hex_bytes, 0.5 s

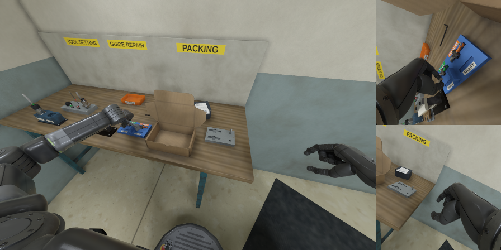R 387 358 211, -24 87 43, 15 -41 90, 19, tips 15 23 125, 15 70 126, 6 44 74, -10 40 66, -21 39 60. L -368 501 528, -50 86 12, -24 0 -97, 0, tips 16 -38 124, 16 -58 125, 7 -45 63, -10 -43 56, -22 -42 51. Base. Head 14 42. Camera 560, 0 69 72, 100 1 0

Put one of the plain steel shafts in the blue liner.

7FF7FD7FD800800800CDA8008008008008008008008008008008008008008008008157FF7FC800800800FFF800800800800800800800800800800800800800800800800800800800800
